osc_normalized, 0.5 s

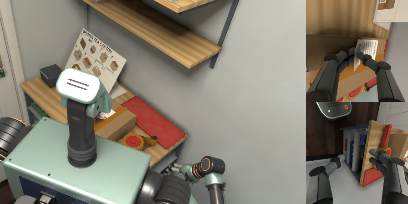R 402 -252 143, 14 48 -86, 23 83 50, 59, tips 0 -39 145, 12 38 147, -12 38 147. L 617 217 125, 56 -3 -83, 78 -30 55, 0, tips 0 9 144, 12 -9 146, -12 -8 146. Base. Camera -316 -201 1178, 74 12 -67, 30 -94 16

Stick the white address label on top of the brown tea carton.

[0.000, 0.000, 0.000, 0.000, 0.000, 0.000, 0.05, 0.000, 0.000, 0.000, 0.000, 0.000, 0.000, 0.000, 0.000, 0.000, 0.000, 0.000, 0.000, 0.000, 0.000, 0.000, 0.67, 0.000, 0.037, 0.006, 0.000, -0.056, 0.002, 0.000, -0.066, -0.001, 0.000, 0.000, 0.000]
